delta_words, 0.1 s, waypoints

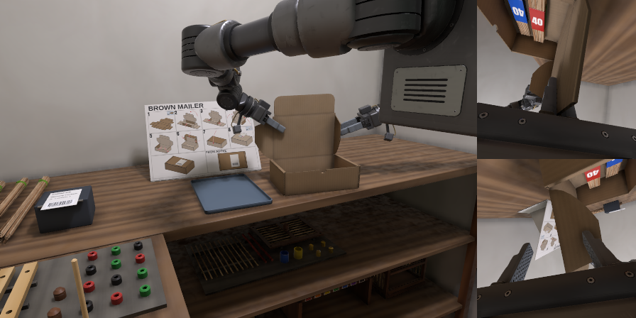R 355 196 1062, -91 38 16, -17 0 -99, 79. L 137 179 1027, 81 58 14, -18 1 98, 3. Base. Camera 362, -1 26 96, 100 4 0

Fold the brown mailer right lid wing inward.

R right 30 up 20 away 20 tipaway 0 close 1 L right 1 up 1 near 1 tipaway 0 close 3 B500500499
